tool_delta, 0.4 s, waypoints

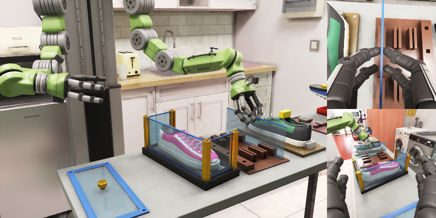R -195 176 877, 98 15 15, 15 0 -99, 126, tips 19 -74 147, 18 74 147, -18 74 147, -18 -74 147. L 323 336 1047, 26 83 -50, -87 -3 -49, 3, tips 18 10 147, 18 -9 147, -18 -13 146, -18 11 147. Base. Camera 448, -1 27 96, 100 2 0

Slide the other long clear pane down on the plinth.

R500500500500500500500t500500500i500500500r500500500 L498500502500500500497t500498499i500502500m500507500r500495500 B500500500
